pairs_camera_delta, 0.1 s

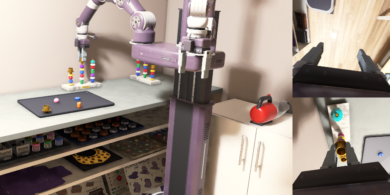R -398 -240 2122, -5 96 26, 72 22 -66, 27. L 167 -90 1219, -5 96 27, 69 23 -69, 94. Base. Camera 534, 5 -96 -26

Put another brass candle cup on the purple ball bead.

R: position x=-1 y=+5 z=+1 rotation rx=-0.6 ry=+11.1 rz=+3.0 grip=-27 | L: position x=+0 y=+0 z=+0 rotation rx=-0.1 ry=+0.0 rz=+0.0 | base forward=+0 left=+0 turn_left=+0.0
